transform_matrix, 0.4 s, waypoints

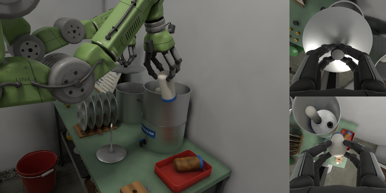R 506 -119 1161, 38 5 -93, 31 -95 8, 27, tips 19 -22 145, 18 21 146, -18 24 146, -18 -25 146. L 578 289 1112, 0 0 -100, 50 -87 0, 6, tips 19 10 145, 18 -12 145, -18 -13 145, -18 13 145. Base. Camera 96 -605 1319, 53 77 -36, 83 -55 6
right matrix: 0.874 0.307 0.376 0.506 0.314 -0.948 0.046 -0.119 0.371 0.078 -0.926 1.161; gripper: 0.027; thumb: 0.019 -0.022 0.145; index: 0.018 0.021 0.146; middle: -0.018 0.024 0.146; ring: -0.018 -0.025 0.146
left matrix: 0.865 0.501 -0.002 0.578 0.501 -0.865 0.000 0.289 -0.001 -0.001 -1.000 1.112; gripper: 0.006; thumb: 0.019 0.010 0.145; index: 0.018 -0.012 0.145; middle: -0.018 -0.013 0.145; ring: -0.018 0.013 0.145
base: 0.000 0.000 0.000

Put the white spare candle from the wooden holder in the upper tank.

right matrix: 0.812 0.506 0.291 0.575 0.510 -0.858 0.068 -0.071 0.284 0.093 -0.954 1.182; gripper: 0.012; thumb: 0.018 0.005 0.133; index: 0.018 -0.018 0.124; middle: -0.018 -0.016 0.125; ring: -0.018 0.017 0.124
left matrix: 0.865 0.501 -0.002 0.578 0.501 -0.865 -0.001 0.290 -0.002 0.000 -1.000 1.113; gripper: 0.000; thumb: 0.015 -0.014 0.131; index: 0.028 0.023 0.122; middle: -0.008 0.025 0.119; ring: -0.008 -0.024 0.120
